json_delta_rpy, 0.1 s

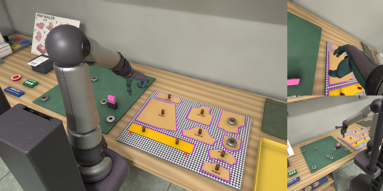R 474 45 125, 0 -1 -100, 91 -41 1, 59, tips 15 10 124, 24 84 125, 6 84 125, -10 40 66, -22 39 60. Base. Camera -260 -371 746, 70 36 -61, 45 -89 -1

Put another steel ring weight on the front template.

{"arm": {"position": {"x": -5.3, "y": 27.5, "z": 0.3}, "rotation": {"roll": 0.1, "pitch": 0.0, "yaw": 3.6}}}
